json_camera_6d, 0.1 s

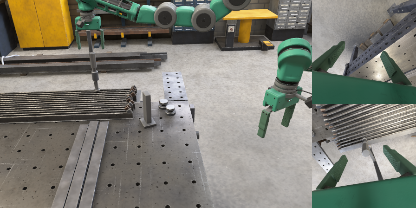R -318 -283 1426, 1 87 49, -100 1 0, 104. L 375 75 926, -2 86 51, -85 26 -46, 104. Base. Camera 1636, -3 -86 -50
{"right": {"position": [-0.318, -0.283, 1.426], "rotation": [0.007, 0.487, -0.874, -1.000, 0.008, -0.004], "gripper": 0.104}, "left": {"position": [0.375, 0.075, 0.926], "rotation": [0.527, 0.446, -0.724, -0.850, 0.255, -0.461], "gripper": 0.104}, "base": [0.000, 0.000, 0.000]}

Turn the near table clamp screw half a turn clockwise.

{"right": {"position": [-0.322, -0.289, 1.442], "rotation": [0.051, 0.496, -0.867, -0.998, 0.048, -0.031], "gripper": 0.104}, "left": {"position": [0.376, 0.075, 0.926], "rotation": [0.527, 0.445, -0.724, -0.850, 0.257, -0.460], "gripper": 0.104}, "base": [0.000, 0.000, 0.000]}
